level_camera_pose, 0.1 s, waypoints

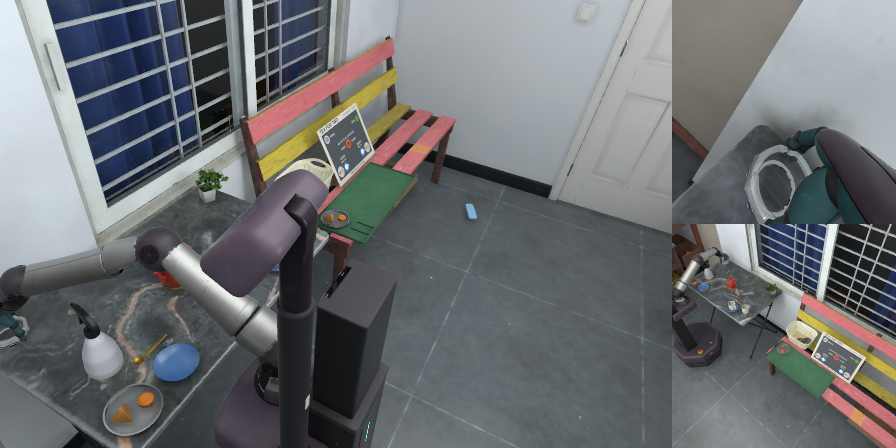R -781 1005 761, 0 100 0, -95 0 30, 82, tips 15 0 124, 23 97 125, 6 98 125, -10 42 56, -22 42 51. Base. Camera 1771, 4 62 79, 100 -7 0
R305751440500600500405500530082t500500500i500500500m500500500r500500500l500500500 B500500500

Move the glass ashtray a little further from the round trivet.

R305751440500600500405500530086t500497500i500503500m500503500l501499500
